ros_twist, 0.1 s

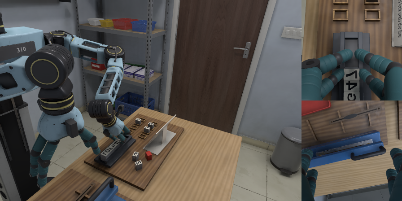R 590 -172 281, 0 0 -100, 21 98 0, 112, tips 19 -66 131, 19 66 131, -19 66 131, -19 -66 131. L 466 183 70, -1 50 -86, 100 3 0, 2, tips 19 12 128, 19 -7 126, -19 -19 130, -19 18 131. Base. Camera 915 -397 623, -42 78 -46, 87 49 5

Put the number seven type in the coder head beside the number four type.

right_twist: {linear: {x: 0.000, y: 0.000, z: 0.000}, angular: {x: 0.00, y: 0.00, z: 0.00}}
right_gripper: {position: 0.112}
right_thumb: {thumb_x: 0.000, thumb_y: 0.000, thumb_z: 0.000}
right_index: {index_x: 0.000, index_y: 0.000, index_z: 0.000}
right_middle: {middle_x: 0.000, middle_y: 0.000, middle_z: 0.000}
right_ring: {ring_x: 0.000, ring_y: 0.000, ring_z: 0.000}
left_twist: {linear: {x: 0.002, y: -0.002, z: -0.003}, angular: {x: 0.00, y: 0.00, z: 0.00}}
left_gripper: {position: 0.002}
left_thumb: {thumb_x: 0.000, thumb_y: 0.000, thumb_z: 0.000}
left_index: {index_x: 0.000, index_y: 0.000, index_z: 0.000}
left_middle: {middle_x: 0.000, middle_y: 0.000, middle_z: 0.000}
left_ring: {ring_x: 0.000, ring_y: 0.000, ring_z: 0.000}
cmd_vel: {linear: {x: 0.000, y: 0.000}, angular: {z: 0.00}}
